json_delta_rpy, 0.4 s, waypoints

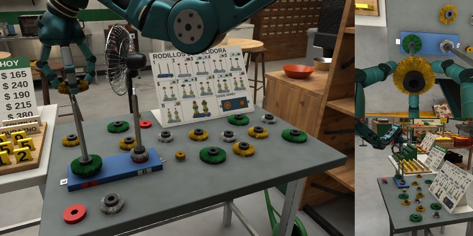R 617 246 278, -2 0 -100, -74 -67 1, 63, tips 0 -39 152, 34 20 152, -35 20 152. Base. Camera 20 446 452, 68 -60 -42, -67 -74 -2

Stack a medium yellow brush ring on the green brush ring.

{"arm": {"position": {"x": 6.3, "y": 3.3, "z": -2.1}, "rotation": {"roll": 0.3, "pitch": -0.9, "yaw": 0.0}, "grip": 0.33, "thumb": {"thumb_x": 0.0, "thumb_y": 16.0, "thumb_z": -4.2}, "index": {"index_x": -20.1, "index_y": -11.5, "index_z": -7.2}, "middle": {"middle_x": 20.9, "middle_y": -12.4, "middle_z": -7.3}}, "base": {"forward": 0.3, "left": 0.0, "turn_left": 0.0}}
